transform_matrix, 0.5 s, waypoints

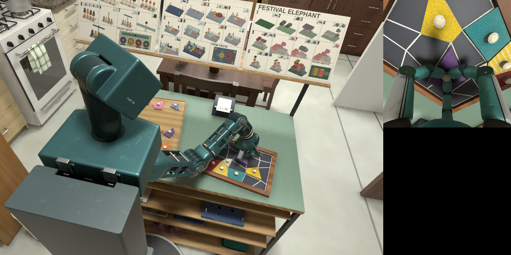R 493 -377 34, 0 0 -100, -14 99 0, 11, tips 0 -14 135, 11 6 135, -13 7 136. Base. Camera -291 -212 965, 70 9 -71, 20 -98 8
matrix: -0.991 -0.136 -0.001 0.493 -0.136 0.991 -0.002 -0.377 0.001 -0.002 -1.000 0.034; gripper: 0.011; thumb: 0.000 -0.014 0.135; index: 0.011 0.006 0.135; middle: -0.013 0.007 0.136
base: 0.000 0.000 0.000

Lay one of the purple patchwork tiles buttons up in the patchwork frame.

matrix: -0.991 -0.131 0.001 0.490 -0.131 0.991 -0.003 -0.376 0.000 -0.003 -1.000 0.020; gripper: 0.000; thumb: 0.000 -0.005 0.131; index: -0.001 -0.001 0.126; middle: 0.000 -0.001 0.126
